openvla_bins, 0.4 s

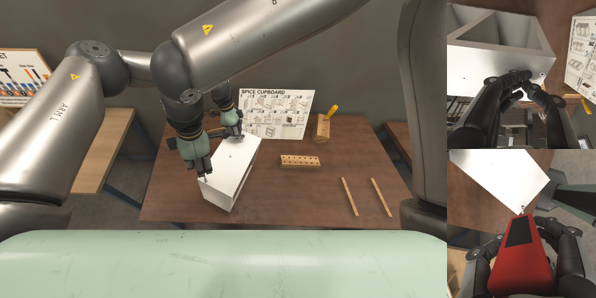R -77 39 491, -1 54 84, 30 81 -51, 36, tips 0 -22 143, 23 27 146, 0 32 147, -23 -15 136. L 65 -65 721, 34 63 70, 43 -76 48, 0, tips 0 8 144, 23 7 139, 0 -6 147, -23 -2 145. Base. Head 0 57. Camera 850, 0 -54 -84

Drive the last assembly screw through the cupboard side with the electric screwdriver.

128 129 130 128 128 128 43 128 128 128 128 128 128 128 128 128 128 128 128 128 128 128 128 128 128 0 128 128 128 128 128 128 128 128 128 128 128 128 128 128 128 128 128
